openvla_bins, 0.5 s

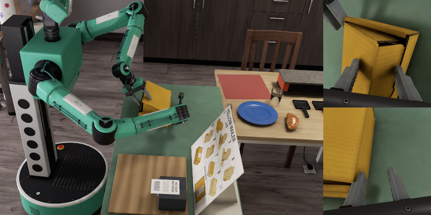R 69 41 1915, -10 8 99, 99 -4 11, 36. L -90 -38 1919, 53 71 46, -84 40 36, 58. Base. Camera 1208, 4 -81 -58

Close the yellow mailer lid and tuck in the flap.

127 122 48 125 131 127 84 120 137 135 133 89 183 133 128 128 128
